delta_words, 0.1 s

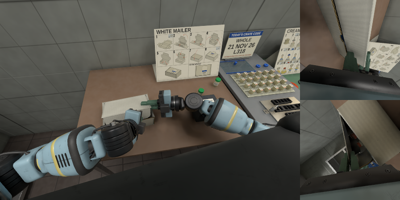R -27 453 326, -98 20 9, 15 91 -39, 7. L -44 470 264, 20 71 68, 18 -71 69, 0. Base. Head -15 52. Camera 1368, 0 79 62, 100 0 0

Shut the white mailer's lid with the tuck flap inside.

R right 1 down 12 near 6 tipaway 4 tipleft 1 close 6 L left 6 up 10 near 11 tipnear 3 ccw 1 tipleft 1 B500500500
